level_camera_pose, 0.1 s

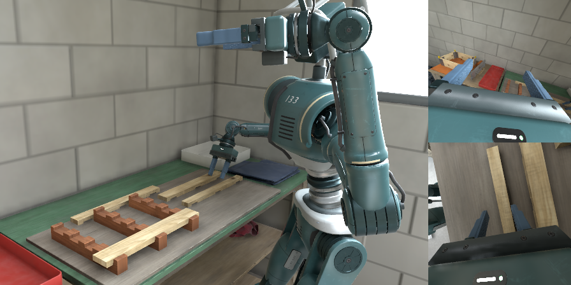R 31 542 1514, -30 86 -41, -81 0 59, 50. L 7 0 661, -93 12 35, 36 5 93, 110. Base. Camera 637, 1 26 97, 100 -4 0
R508636629470586459419500559050 L502500415407512535536505593110 B500500500

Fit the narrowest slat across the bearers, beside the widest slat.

R512638637471587459419500559050
